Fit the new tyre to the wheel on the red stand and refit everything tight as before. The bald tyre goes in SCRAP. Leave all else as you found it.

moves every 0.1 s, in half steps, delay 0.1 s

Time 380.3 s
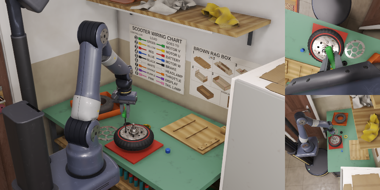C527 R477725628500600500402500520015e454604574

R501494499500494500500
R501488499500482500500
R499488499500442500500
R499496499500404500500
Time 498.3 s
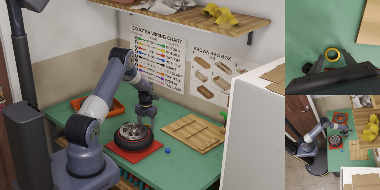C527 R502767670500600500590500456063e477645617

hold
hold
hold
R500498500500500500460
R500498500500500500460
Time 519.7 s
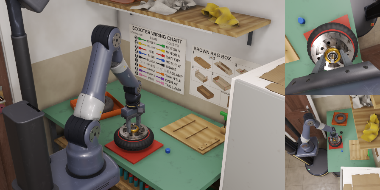C527 R487743627500600500419500442049e465612587

R499498499501618501500
R500498497500592500500
R500498497500542500500
hold
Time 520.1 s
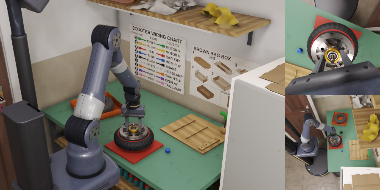C527 R487743627500600500402500519049e465612587

hold
R500498497500500500510
R500498497500500500509
hold
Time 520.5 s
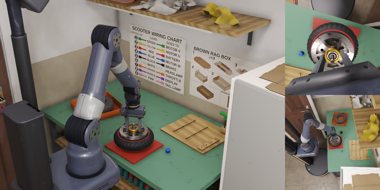C527 R487743627500600500403500523054e465612587

hold
R500500500500492500500
R500500500500452500500
R499498499500410500500
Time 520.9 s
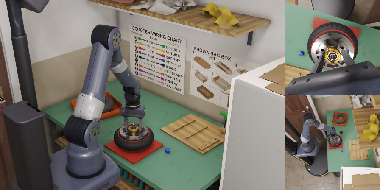C527 R487743627500600500402500521058e465612587

R500498497500390500500
R500498497500388500500
R501500499500384500500
R500500500500386500500
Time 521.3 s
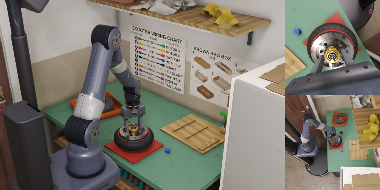C527 R487743627500600500414500448058e465612587

R499498499500386500500
R500498497500388500500
R500498497501386499500
R501500499501386499500
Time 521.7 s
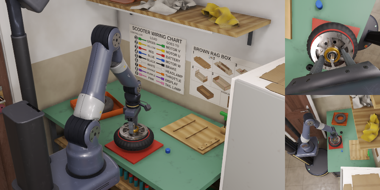C527 R487742627500600500483500401058e465612587

R500500497499386499500
R500500497499386499500
R500498500500386500500
R500498500500386500500
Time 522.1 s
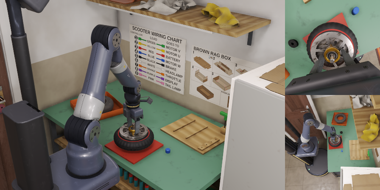C527 R487743627500600500564500423058e465612587

R500498497499388499500
R500498497499388499500
R499498499500386500500
R500500500500386500500
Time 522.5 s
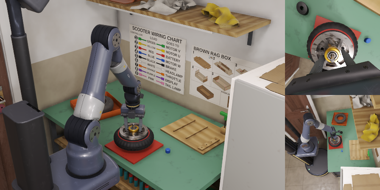C527 R487742627500600500600500497058e465612587

R501500499500388500500
R501500499500386500500
R500498497501384499500
R500498497501394499500
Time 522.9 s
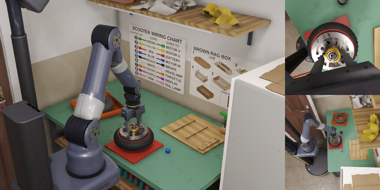C527 R487743627500600500567500574058e465612587

R500498497499434499500
hold
hold
hold
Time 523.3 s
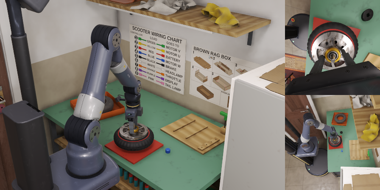C527 R487742627500600500523500597058e465612587

R500500500501500501460
R500500500501500501460
R500498497500500500460
R500498497500500500490
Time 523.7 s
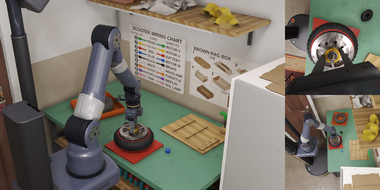C527 R487742627500600500523500597049e465612587

R500498497500524500490
R500500497500568500490
R500500497500598500500
R500500497500608500500
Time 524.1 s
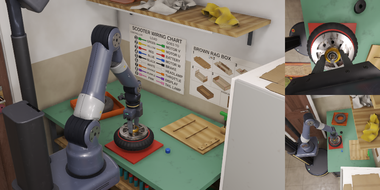C527 R487742627500600500553500585049e465612587

R500500497500610500500
R500500497501606501500
R500500497501610501500
R500500497501608501500
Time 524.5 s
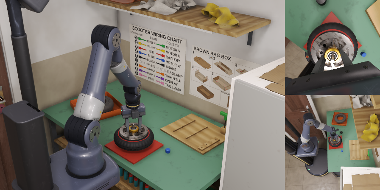C527 R487742627500600500598500519049e465612587

R500500497501608501500
R500500497500610503500
R500500497500608503500
R497500497501608501500
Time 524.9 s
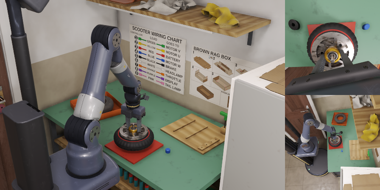C527 R487743627500600500581500442049e465612587

R499500499501610501500
R499500499500608503500
R499500499501608501500
R499500499501610501500
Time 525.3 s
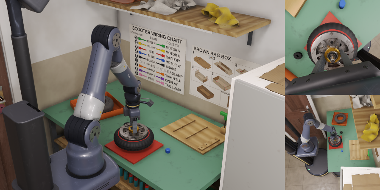C527 R487743627500600499513499401049e465612587

R499500499504610501500
R500500497503612500500
R500498497501586501490
R500498497501542501490
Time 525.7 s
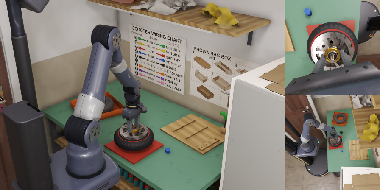C527 R487743627500600500435500424049e465612587

R500500497500514500490
R500500497500506500490
R500500497500504500490
hold
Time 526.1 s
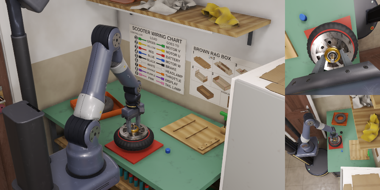C527 R487743627500600500431500427049e465612587

hold
R500500497500502500510
hold
hold
hold
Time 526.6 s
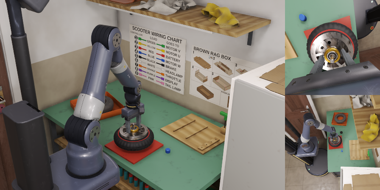C527 R487743627500600500431500428059e465612587

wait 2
R500482497
R500464500500496500500
R499450507500478500500
R494448520500456500500
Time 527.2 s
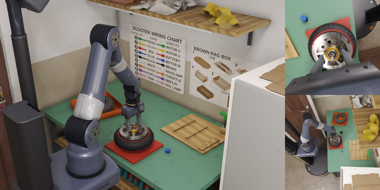C527 R487739627500600500431500427059e463610584

R490462544500436500500
R485482568500424500500
R481502589500412500500
R479518599501402499500
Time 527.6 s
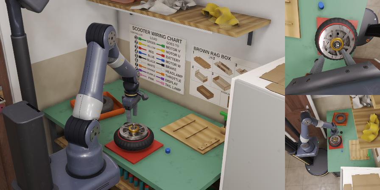C527 R485731637500600500469500405059e460610584

R478530597501400499500
R479538593500400500500
R481550592500398500500
R482558585501400499500
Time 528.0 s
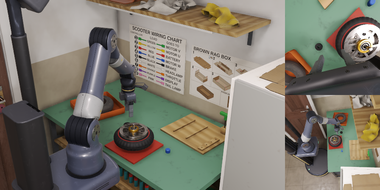C527 R480737658500600500541500409059e460619600

R485566568503406500500
R490566547501418501500
R495556524500440500500
R500540508501462499500
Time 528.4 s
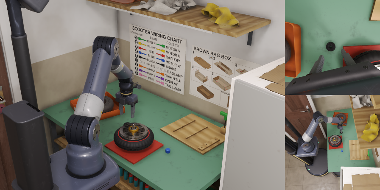C527 R477751673500600500590500457059e461633614

R500520500503482500500
hold
hold
hold
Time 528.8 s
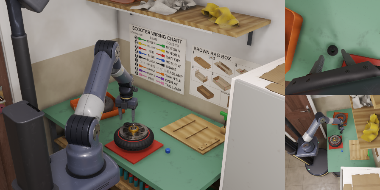C527 R476757674500600500596500474059e461637617

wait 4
R501520496
R501540496
R501542499
R501532499
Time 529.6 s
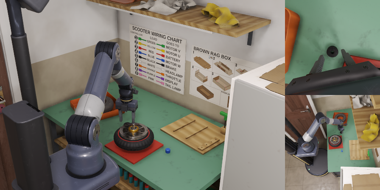C527 R477762674500600500596500473059e462639619

R500522497
R500512497
R500504497
hold
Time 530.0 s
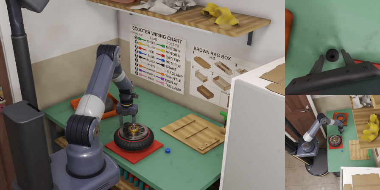C527 R477767674500600500596500473059e462643621

hold
hold
R501498499499500499460
R501498499499500499460
R499498499500500500460
